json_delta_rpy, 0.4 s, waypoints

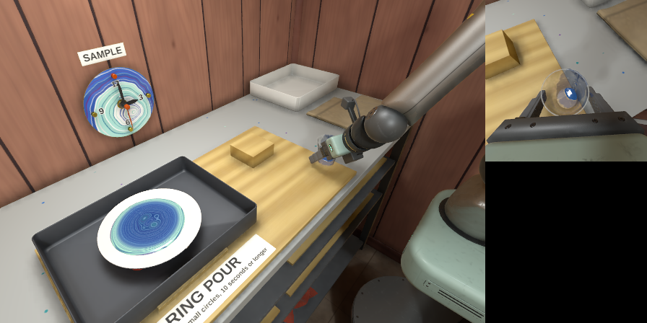R 402 110 37, 59 -25 -77, -39 -92 0, 80. Camera 137 710 490, 56 -57 -61, -72 -69 -2

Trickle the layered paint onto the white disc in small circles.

{"arm": {"position": {"x": 0.6, "y": -0.8, "z": 7.0}, "rotation": {"roll": 0.6, "pitch": 0.6, "yaw": 0.0}}}
